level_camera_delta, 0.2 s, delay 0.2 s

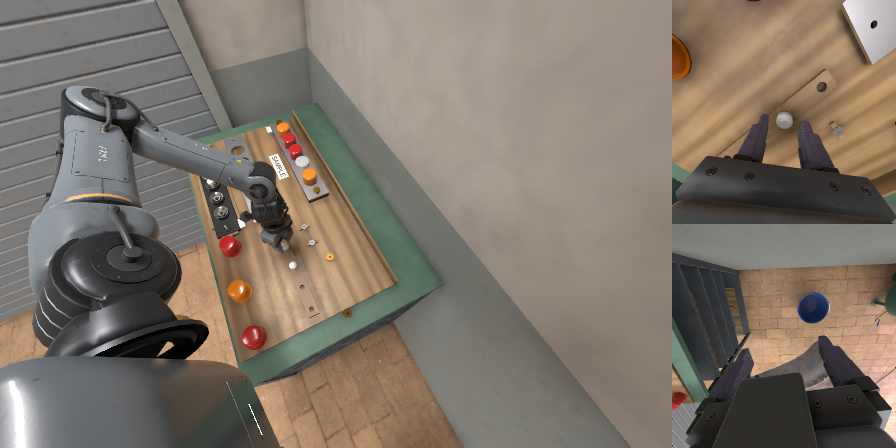R 358 563 -228, 0 100 0, 57 0 -82, 94. L -173 753 347, 0 100 0, 42 0 91, 42. Base. Head 55 61. Camera 830, 0 87 48, 100 0 0

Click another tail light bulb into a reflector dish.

L501524501 B500500500
